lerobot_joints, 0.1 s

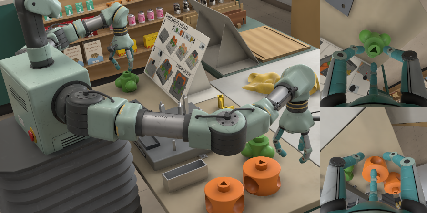R joints 79 53 -71 68 -141 120 -44, 562 -455 115, 0 0 -100, -96 -29 0, 51, tips 0 -34 146, 29 17 147, -29 17 147. L joints 72 60 -62 77 -145 125 118, 517 484 115, 0 0 -100, -85 53 0, 51, tips 0 34 147, 29 -17 147, -29 -16 147. Torso joints 355. Base. Camera -327 -1272 950, 43 77 -48, 83 -54 -12
{"right_j1.pos": 79.2, "right_j2.pos": 52.7, "right_j3.pos": -70.6, "right_j4.pos": 67.8, "right_j5.pos": -141.0, "right_j6.pos": 120.0, "right_j7.pos": -44.2, "right_grip.pos": 36, "right_thumb_x.pos": 0.0, "right_thumb_y.pos": -33.5, "right_thumb_z.pos": 146.4, "right_index_x.pos": 28.6, "right_index_y.pos": 16.7, "right_index_z.pos": 146.9, "right_middle_x.pos": -28.6, "right_middle_y.pos": 16.7, "right_middle_z.pos": 146.8, "left_j1.pos": 72.5, "left_j2.pos": 60.2, "left_j3.pos": -62.0, "left_j4.pos": 77.0, "left_j5.pos": -145.2, "left_j6.pos": 124.7, "left_j7.pos": 118.0, "left_grip.pos": 36, "left_thumb_x.pos": 0.0, "left_thumb_y.pos": 33.8, "left_thumb_z.pos": 147.0, "left_index_x.pos": 28.7, "left_index_y.pos": -16.6, "left_index_z.pos": 146.9, "left_middle_x.pos": -29.0, "left_middle_y.pos": -16.4, "left_middle_z.pos": 146.9, "t1.pos": 355.3, "forward.pos": 0.0, "left.pos": 0.0, "turn_left.pos": 0.0}

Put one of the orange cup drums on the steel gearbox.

{"right_j1.pos": 77.8, "right_j2.pos": 54.5, "right_j3.pos": -69.2, "right_j4.pos": 73.5, "right_j5.pos": -141.7, "right_j6.pos": 121.5, "right_j7.pos": -36.1, "right_grip.pos": 36, "right_thumb_x.pos": 0.0, "right_thumb_y.pos": -33.1, "right_thumb_z.pos": 146.5, "right_index_x.pos": 28.9, "right_index_y.pos": 17.0, "right_index_z.pos": 146.9, "right_middle_x.pos": -28.9, "right_middle_y.pos": 17.0, "right_middle_z.pos": 146.9, "left_j1.pos": 72.5, "left_j2.pos": 60.2, "left_j3.pos": -62.1, "left_j4.pos": 77.0, "left_j5.pos": -145.1, "left_j6.pos": 124.8, "left_j7.pos": 118.0, "left_grip.pos": 36, "left_thumb_x.pos": 0.0, "left_thumb_y.pos": 33.8, "left_thumb_z.pos": 147.1, "left_index_x.pos": 29.0, "left_index_y.pos": -16.7, "left_index_z.pos": 147.0, "left_middle_x.pos": -29.3, "left_middle_y.pos": -16.5, "left_middle_z.pos": 147.0, "t1.pos": 355.3, "forward.pos": 0.1, "left.pos": 0.0, "turn_left.pos": 0.0}
